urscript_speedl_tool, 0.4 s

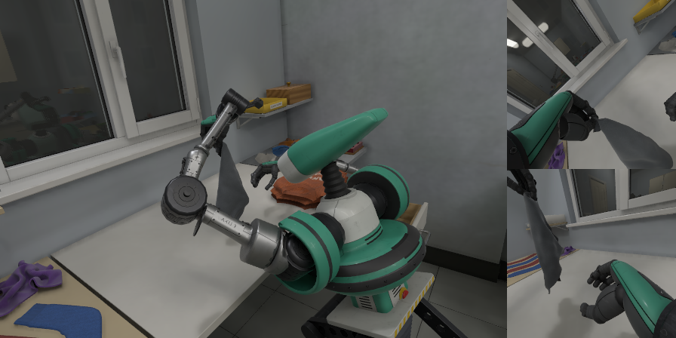R -15 494 1146, -45 62 -64, -89 -25 38, 39, tips 15 20 124, 21 74 126, 4 75 125, -12 75 122, -27 77 109. L -147 276 1021, -19 95 23, 57 30 -77, 0, tips 15 -52 120, 22 -58 126, 4 -50 123, -13 -50 122, -28 -52 110. Base. Camera 1442, -3 35 94, 100 9 0

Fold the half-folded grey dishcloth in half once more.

speedl(in_tool([0.000, 0.000, 0.000, 0.00, 0.00, 0.00]), a=5) # right
rq_move(151) # right
set_thumb([0.000, 0.000, 0.000]) # right
set_index([0.000, 0.000, 0.000]) # right
set_middle([0.000, 0.000, 0.000]) # right
set_ring([0.000, 0.000, 0.000]) # right
set_little([0.000, 0.000, 0.000]) # right
speedl(in_tool([0.000, 0.000, 0.000, 0.00, 0.00, 0.00]), a=5) # left
rq_move(255) # left
set_thumb([0.000, 0.000, 0.000]) # left
set_index([0.000, 0.000, 0.000]) # left
set_middle([0.000, 0.000, 0.000]) # left
set_ring([0.000, 0.000, 0.000]) # left
set_little([0.000, 0.000, 0.000]) # left
set_base([0.000, 0.000, 0.000])
